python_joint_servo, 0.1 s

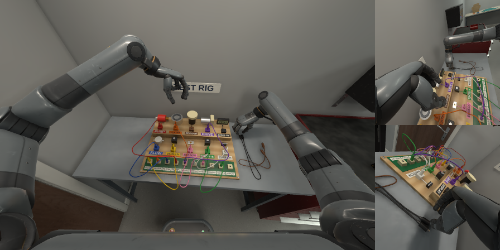R joints 39 44 -24 61 89 -90 -87, 595 -320 52, -1 0 -100, -6 100 0, 22, tips 17 28 123, 25 66 124, 6 66 124, -13 40 67. L joints 64 57 -43 106 101 -70 12, 549 37 332, -28 -19 -94, -59 81 1, 36, tips 17 -20 124, 26 -73 125, 6 -73 124, -13 -41 67. Torso joints 750. Base. Head 0 49. Camera 128 0 643, 66 0 -75, 0 -100 0
right.servo_j([0.685, 0.760, -0.412, 1.072, 1.548, -1.563, -1.511])
right.gripper.move(0.022)
right.move_thumb(0.017, 0.028, 0.123)
right.move_index(0.025, 0.066, 0.124)
right.move_middle(0.006, 0.066, 0.124)
right.move_ring(-0.013, 0.040, 0.067)
left.servo_j([1.123, 0.992, -0.752, 1.858, 1.759, -1.216, 0.205])
left.gripper.move(0.036)
left.move_thumb(0.017, -0.020, 0.124)
left.move_index(0.026, -0.073, 0.125)
left.move_middle(0.006, -0.073, 0.124)
left.move_ring(-0.013, -0.041, 0.067)
torso.move(0.750)
base.move(0.000, 0.000, 0.000)
head.move(0.000, 0.849)

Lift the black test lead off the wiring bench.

right.servo_j([0.664, 0.745, -0.421, 1.070, 1.533, -1.534, -1.532])
left.move_index(0.025, -0.073, 0.125)
